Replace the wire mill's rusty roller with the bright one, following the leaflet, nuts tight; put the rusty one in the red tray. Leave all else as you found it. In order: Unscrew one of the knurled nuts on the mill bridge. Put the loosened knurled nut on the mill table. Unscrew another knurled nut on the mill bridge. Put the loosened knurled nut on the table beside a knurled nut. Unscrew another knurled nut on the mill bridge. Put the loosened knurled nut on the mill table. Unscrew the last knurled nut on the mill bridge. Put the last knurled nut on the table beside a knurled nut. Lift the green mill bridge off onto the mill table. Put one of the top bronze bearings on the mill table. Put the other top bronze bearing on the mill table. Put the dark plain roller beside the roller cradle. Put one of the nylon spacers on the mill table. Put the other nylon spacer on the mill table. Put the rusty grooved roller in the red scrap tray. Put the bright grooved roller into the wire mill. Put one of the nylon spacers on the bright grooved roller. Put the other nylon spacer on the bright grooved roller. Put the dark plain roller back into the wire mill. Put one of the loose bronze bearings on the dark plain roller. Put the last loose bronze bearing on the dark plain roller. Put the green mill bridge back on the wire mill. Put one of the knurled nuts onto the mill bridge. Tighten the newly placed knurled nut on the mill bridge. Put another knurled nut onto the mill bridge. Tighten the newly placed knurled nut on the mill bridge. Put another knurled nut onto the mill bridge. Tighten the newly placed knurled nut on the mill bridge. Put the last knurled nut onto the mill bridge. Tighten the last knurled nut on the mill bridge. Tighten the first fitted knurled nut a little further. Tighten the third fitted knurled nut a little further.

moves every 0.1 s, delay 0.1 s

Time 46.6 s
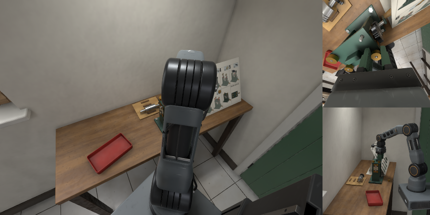C546 R522622380500600501599500516023e506542301 E455546

R499500498499442499500
R499499498499442500500
R500499498499443500500
R500499499500443500500
R500500499500442500500
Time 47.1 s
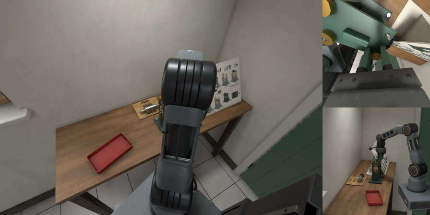C546 R522622380500600501536499593023e507542301 E455546

R500500499500442499500
R500500499500446499510
R500500499500460500500
R500500500499477500500
R500500500499490500500
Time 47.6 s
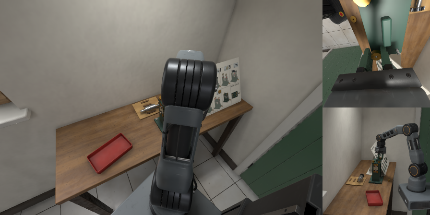C546 R522622380500600501450499587023e506542301 E455546

R500499500500497500500
hold
R500500500
hold
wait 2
R500500500500523500500
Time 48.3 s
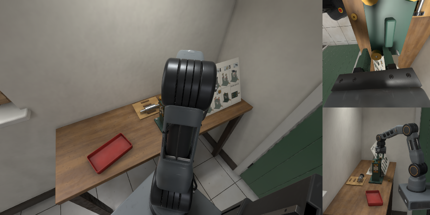C546 R522622380500600500446500584033e506542301 E455546

R500500500500547500500
R500500500500556500500
R500500500500557500500
R500500500500557500500
R500500500500557500500
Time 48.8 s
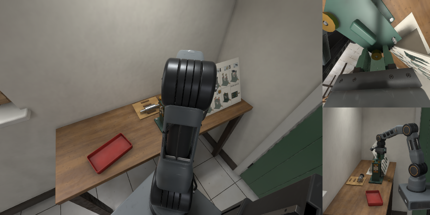C546 R522622380500600500528500596033e507542301 E455546

R500500500500557500500
R500500500500557500500
R500500500500557500500
R500499500500557500500
R500499500500556500500
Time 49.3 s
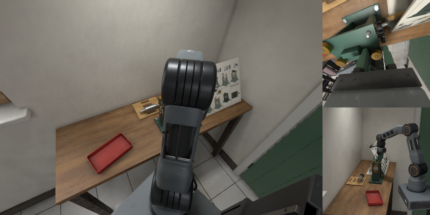C546 R522622380500600500597500524033e507542301 E455546

R500500500500556500500
R500500500500557500500
R499500500500557500500
R499500500500557500500
R500500500500557500500
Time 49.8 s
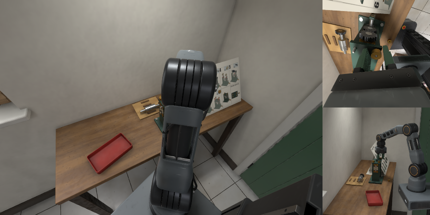C546 R522622380500600500570500428033e506542301 E455546

R500500500500557500500
R500500500500557500500
R500500500500557500500
R500500500500557500500
R500500500500557500500
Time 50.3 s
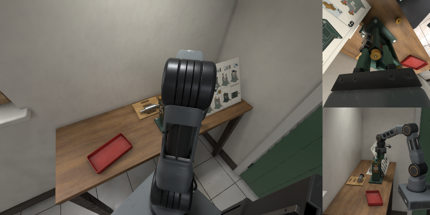C546 R522622380500600500472500404033e506542301 E455546

R500500500500557499500
R500500500500556499500
R500500500501554500467
R500500500501540500500
R500500501500523500500
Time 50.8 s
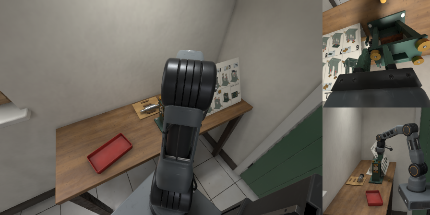C546 R522622380500600501404500472033e506542301 E455546

R500500500500509500500
R500500500500503500500
hold
R498500499
hold
hold
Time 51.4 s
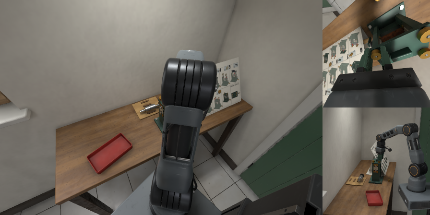C546 R522622380500600501401500485024e506542301 E455546

R498500499500476500500
R498500499500453500500
R498500499500443500500
R498500499499442500500
R498500499499442500500
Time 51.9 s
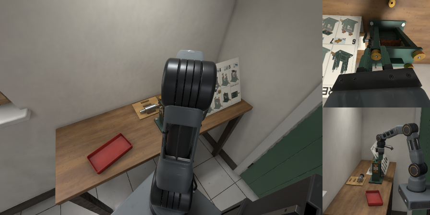C546 R522622380500600501429500429024e506542301 E455546

R498500499500442500500
R498500499500442500500
R498500499499442500500
R498500499499442500500
R498500499499442500500
